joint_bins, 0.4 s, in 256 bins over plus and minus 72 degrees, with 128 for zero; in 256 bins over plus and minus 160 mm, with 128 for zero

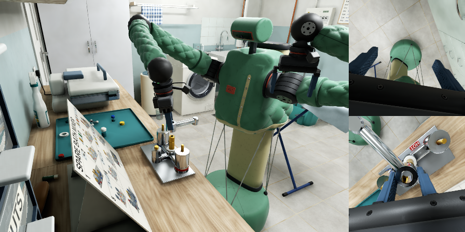R joints 122 20 -116 98 -50 71 107, 722 70 1015, -14 13 -98, 69 73 0, 39. L joints 131 78 -90 136 -54 110 -85, 416 362 1156, -1 0 -100, 50 -86 0, 110. Torso joints 528. Base. Camera 1226 623 1384, -63 -66 -41, -73 68 2

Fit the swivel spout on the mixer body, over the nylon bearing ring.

127 127 127 128 127 125 132 68 128 128 128 128 128 128 128 255 128 128 128 128
